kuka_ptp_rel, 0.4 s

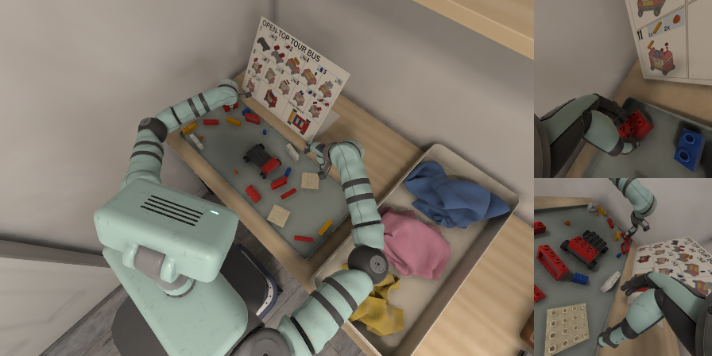R joints 93 30 -62 68 114 -72 -5, 603 53 98, 0 0 -100, 22 98 0, 74, tips 12 -4 104, 20 82 105, 6 82 105. L joints 49 67 -28 83 72 -112 123, 582 512 25, 0 -1 -100, -33 -94 1, 27, tips 13 -19 104, 20 -58 105, 5 -58 105. Torso joints 153. Base. Camera 227 -146 897, 24 31 -92, 72 -69 -4

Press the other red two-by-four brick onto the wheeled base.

R: PTP_REL {A1 0.00, A2 0.03, A3 -0.01, A4 0.08, A5 -0.03, A6 0.01, A7 0.06}
L: PTP_REL {A1 -0.82, A2 2.60, A3 1.46, A4 3.47, A5 1.28, A6 1.58, A7 -4.84}
L: GRIP(11.0)
L: SET_thumb({thumb_x 1.4, thumb_y -10.3, thumb_z -4.6})
L: SET_index({index_x -1.2, index_y 6.0, index_z -1.4})
L: SET_middle({middle_x -0.7, middle_y 6.6, middle_z -2.4})
